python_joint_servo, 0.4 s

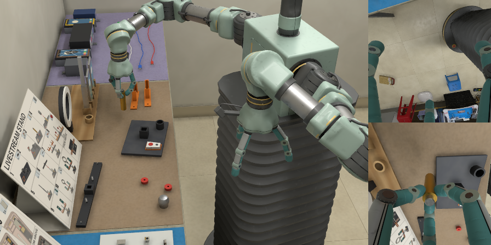R joints 86 65 -90 102 -126 104 63, 465 -394 961, 1 -1 -100, -52 85 -1, 15, tips 0 -16 145, 14 8 145, -13 7 144. L joints 120 73 -82 127 -119 149 -89, 304 349 1189, 0 0 -100, 0 -100 0, 142, tips 0 82 147, 71 -41 147, -71 -41 147. Torso joints 406. Base. Camera 783 1168 1959, -28 -76 -59, -94 35 -1
right.servo_j([1.498, 1.140, -1.573, 1.786, -2.199, 1.820, 1.095])
right.gripper.move(0.015)
right.move_thumb(0.000, -0.016, 0.145)
right.move_index(0.014, 0.008, 0.145)
right.move_middle(-0.013, 0.007, 0.144)
left.servo_j([2.100, 1.266, -1.428, 2.210, -2.081, 2.593, -1.557])
left.gripper.move(0.142)
left.move_thumb(0.000, 0.082, 0.147)
left.move_index(0.071, -0.041, 0.147)
left.move_middle(-0.071, -0.041, 0.147)
torso.move(0.406)
base.move(0.000, 0.000, 0.000)

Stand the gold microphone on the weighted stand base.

right.servo_j([1.475, 1.239, -1.572, 2.229, -2.230, 1.829, 1.401])
right.gripper.move(0.022)
right.move_thumb(0.000, 0.012, 0.127)
right.move_index(-0.020, -0.012, 0.116)
right.move_middle(0.019, -0.010, 0.117)
